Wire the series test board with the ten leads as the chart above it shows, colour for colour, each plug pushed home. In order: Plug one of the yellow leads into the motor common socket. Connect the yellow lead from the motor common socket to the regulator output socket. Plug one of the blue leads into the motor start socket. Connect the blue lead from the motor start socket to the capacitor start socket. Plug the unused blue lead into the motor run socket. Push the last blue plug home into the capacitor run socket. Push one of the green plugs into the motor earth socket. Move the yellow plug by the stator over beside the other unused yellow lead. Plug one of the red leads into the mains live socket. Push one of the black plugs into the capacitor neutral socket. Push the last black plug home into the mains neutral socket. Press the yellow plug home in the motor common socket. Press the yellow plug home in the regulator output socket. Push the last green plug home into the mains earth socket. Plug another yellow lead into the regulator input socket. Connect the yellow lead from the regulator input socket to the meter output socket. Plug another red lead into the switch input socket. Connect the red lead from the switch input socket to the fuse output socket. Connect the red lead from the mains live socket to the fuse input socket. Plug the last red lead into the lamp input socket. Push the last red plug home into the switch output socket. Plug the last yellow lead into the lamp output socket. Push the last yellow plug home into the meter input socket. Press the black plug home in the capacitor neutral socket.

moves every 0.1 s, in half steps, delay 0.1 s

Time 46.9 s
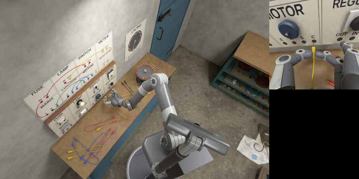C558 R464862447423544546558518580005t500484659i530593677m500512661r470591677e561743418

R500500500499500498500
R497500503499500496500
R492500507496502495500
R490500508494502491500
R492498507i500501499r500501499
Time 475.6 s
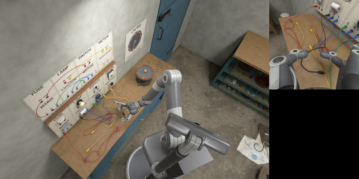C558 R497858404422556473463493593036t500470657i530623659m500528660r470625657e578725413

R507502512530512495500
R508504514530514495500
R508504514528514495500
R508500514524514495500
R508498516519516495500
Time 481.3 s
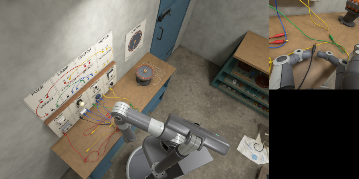C558 R506884412482552583594484531016t500479657i530625657m500518660r470625657e500751363

R500518522500492500500
R498516512
R500516504
R499512503
R500506500
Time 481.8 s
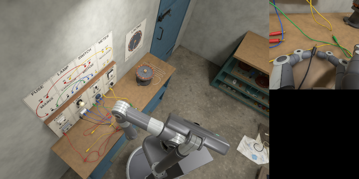C558 R506889417477552582592484536015t500480657i530625657m500518660r470625657e500756367

hold
Rt500499501
R500504500
hold
Rt500503501m500496500
Rt500505501m500495500
Rm500495500
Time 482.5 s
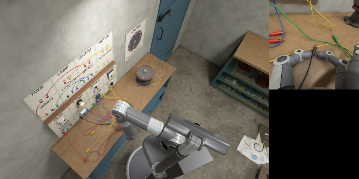C558 R506889417477552582592485536014t500480657i530625657m500518660r470625657e500757368

Rt500505500m500495500
Rt500504500m500495500
Rt500502499i500499501m500496498
Rt500507495i500494505m500487492r500496504
Rt500513491i500493506m500479485r500493506
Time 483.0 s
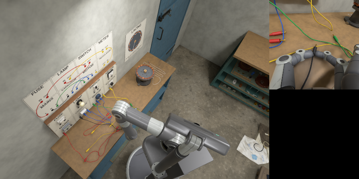C558 R506889417477552582592485536006t500484659i530625657m500513661r470625657e500757368

Rt500515490i500492506m500476483r500493506
R503496501t500516490i500492506m500475483r500493506
R503490501i500492506r500492506
R500486500i500492505r500492506
R500484500t500515490i500492505m500478485r500492506
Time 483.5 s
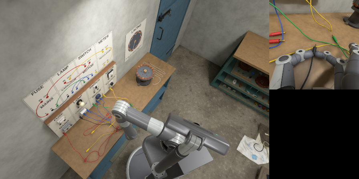C558 R506888417477552582592484536005t500484659i530613666m500512660r470617664e501755368

R500488500t500512492i500492505m500483490r500492505
Rt500509494i500492505m500488493r500492505
Ri500492505m500488494r500493504
Ri500492504r500493504
Ri500495502
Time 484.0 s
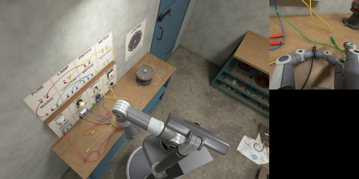C558 R506886417477552582592484536005t500484659i530601674m500512660r470605671e501753367

hold
Rt500508495i500498501m500488493r500497501
hold
hold
Rr500497501
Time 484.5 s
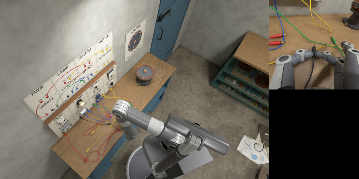C558 R506886417477552582592484536005t500484659i530595677m500512661r470598675e501753367

hold
R503492497
R504480494t500509495m500487492
R504464488497498499500r500498501
R502452484493498498500t500508495m500488493
R498442484484498498500r500499500
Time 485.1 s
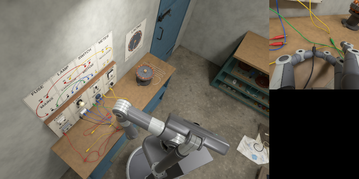C558 R507881415477553582592484536005t500484659i530594677m500512661r470595676e502748366

R492438484477498496500
R486440486470498495500t500510494m500485491e590376521
R480442486468496495500t500512492i500500499m500482488r500501500e604380524
R476438488467494498500t500514491m500480486
R475436486465492499500t500515490m500477484
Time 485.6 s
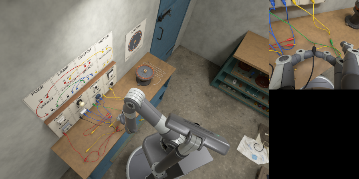C558 R504865410477570568590489541005t500484659i530594677m500512661r470594676e522718370

R469438476466488501500t500516489i500501500m500475483
R463448465470488505500
R452462454477488507500
R443476443486486508500t500517489
R439484432495486510500t500515490i500499500m500478485r500499500
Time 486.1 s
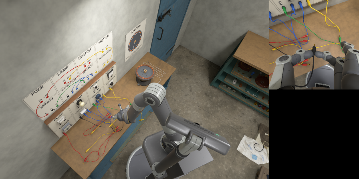C558 R494851401470585544586504551005t500484659i530595676m500512661r470595676e544698364

R437488428504488511500t500513492i500498501m500481488r500498501
R439490427511488513500t500509494i500496502m500486492r500496501
R440492429516488513500i500498501m500488493r500498501
R447492437521490515500t500510493i500500499m500486491r500501500
R455494445524494518500i500501499r500502500
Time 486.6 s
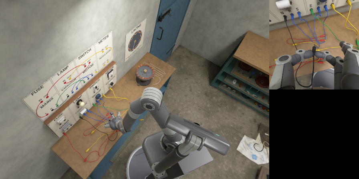C558 R477847382457579544578509562005t500484659i530592678m500512661r470592677e538699356

R464496452526496522500t500510494
R468496457527496524500t500511492i500502500m500483489
R468496457525494525500t500513491m500481487r500500499
R464496456521494522500t500514491i500501500m500479486
R454496454515492516500t500516489m500476484r500501499
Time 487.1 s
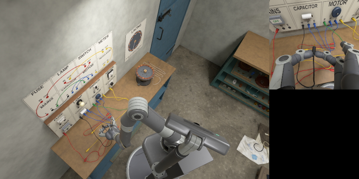C558 R466845368440556557573509568005t500484659i530594677m500512661r470593677e521710347

R444500451509490512500t500517489m500475483
R435510459502490510500t500515490m500478485
R423520472494488511500t500513492i500499500m500481488r500499501
R420526488486488514500t500512492m500482489
R426530499483490517500t500514491m500480487
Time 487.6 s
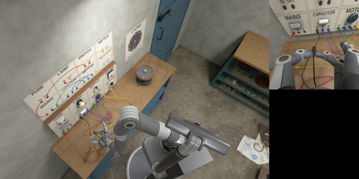C558 R449847356429546554565514575005t500484659i530594677m500512661r470594676e511720340

R434532500478490520500t500515490i500501500m500478485r500501500
R436530501474492521500t500517489m500476483
R437526503476494520500
R432526503477494518500
R427526501482496514500
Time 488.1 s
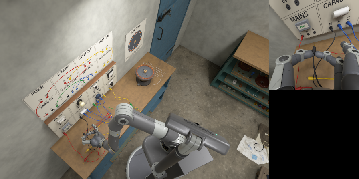C558 R429855355418541540555540573005t500484659i530594677m500512661r470595677e505732350

R423524502487498510500
R429518511491498506500t500518488m500474482
R437514520494498502500
R450512526
R460508529e496516506
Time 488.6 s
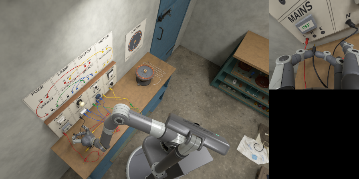C558 R409861357414538534550552569005t500484659i530594677m500512661r470595677e500743355

R473506524e497510503
R482502515e499506503
R492500507498500501500t500517489m500475483
R497500503t500514491i500498501m500480487r500499500
Rt500510494i500496501m500485492r500498501
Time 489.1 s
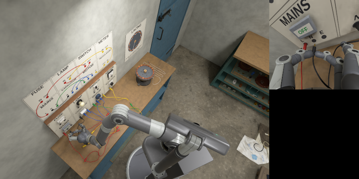C558 R402862362414538533550553569005t500484659i530594677m500512661r470595677e499746356

Ri500498501m500486492r500498500
Rr500499500
Ri500502499r500501499
hold
R500498500
R496498501503502501500
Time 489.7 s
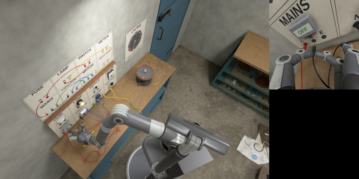C558 R402863362414538533550553568005t500484659i530593677m500512661r470594677e499746356

R492496501504504505500
R492496501504504505500
R493498503503502503500
R491500506
R491500506
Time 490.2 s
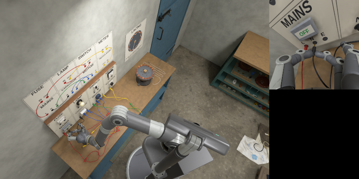C558 R400862362414535537550553569005t500484659i530594676m500512661r470594676e498748354

R493500505501500502500
R498498505506506509500
R500498504511512517500
R501500502514516520500t500511493i500501500m500484490r500501500
R501500502517516521500t500513492m500481489
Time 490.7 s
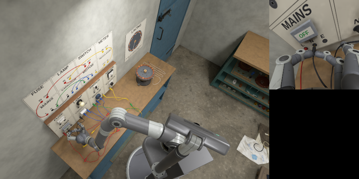C558 R399862364413525543550553569005t500484659i530594676m500512661r470594676e497753353

R501500504517516521500t500514491m500479487
R500500504514516520500t500516490m500477485
R499500503510512513500t500517489m500475483
Rt500518488m500474482
hold
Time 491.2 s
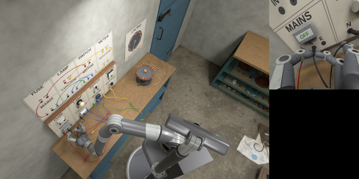C558 R399861364417507556550552569005t500484659i530595676m500512661r470595676e493767348

hold
hold
R502498499493494494500
R507498495488486485500
R510498492483484479500
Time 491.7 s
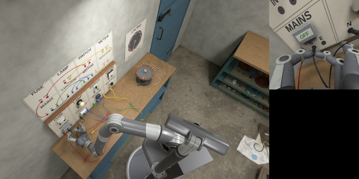C558 R399861364416510553550553569005t500484659i530595676m500512661r470595676e493766349

R511500489482482477500
R508500488484482476500
R510502492486484480500
R506500493491490488500
hold
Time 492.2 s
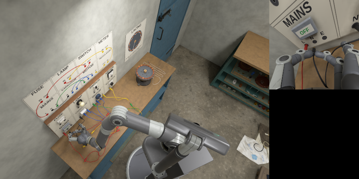C558 R402862361413533537550553569004t500484660i530595676m500512661r470595676e498750354

Rt500517489i500499500m500475484r500499500
R500500500499500498500t500513491i500497501m500480488r500497501
Rt500510494i500496501m500486492r500496501
Ri500498501r500499501
R500500500501500502500i500501500r500501500
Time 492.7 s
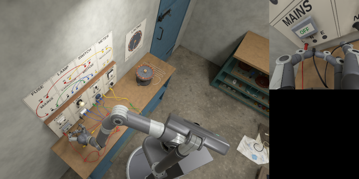C558 R402862361414535536550553569004t500484660i530592677m500512661r470592677e499748355

R500500500505504507500
R499500503509510512500e486528480
R498500501510512515500i500501499m500485491r500501499
R498502501510512515500t500512492m500482489
R499502503512512515500t500514491m500480487
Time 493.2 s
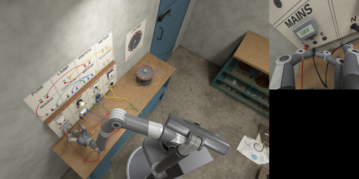C558 R402862361413524544550553569004t500484660i530594677m500512661r470593677e496753352

R497500503513512516500t500513491m500481488
R496502501511512517500t500514491m500480488
R496502501510512515500t500515490m500478486
R495500504t500517489m500476484
R493500505501502504500t500518488m500473482
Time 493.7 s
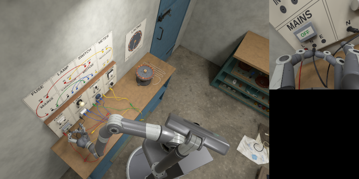C558 R401862362417508555550553569004t500484660i530594676m500512661r470594676e493766347

R492498507t500515490i500499501m500478486r500499501
R494500507t500512493i500496502m500483490r500497502
R494498507i500497501r500498501
Rt500513492i500499500m500481489r500499500
R495498509t500515491i500502499m500479487r500502499
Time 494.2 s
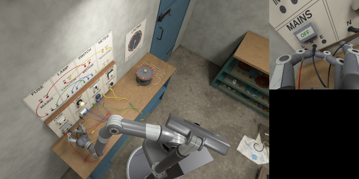C558 R400862363417507555550553569004t500484660i530591677m500512661r470592678e493767347

R494496511501502502500t500516489m500476485
R494494513t500518488m500474483
R494494513503502501500m500473482
Ri500501500
hold
